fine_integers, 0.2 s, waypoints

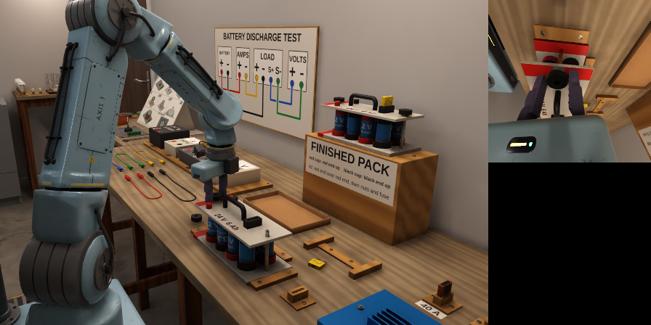R 432 177 101, 0 0 -100, 95 32 0, 35. Camera -21 -648 467, 51 81 -29, 85 -53 0
43160,17724,10134,-18338,-25506,-32,3523

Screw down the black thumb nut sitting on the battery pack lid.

42735,18408,10135,-11621,-29180,-30,3464
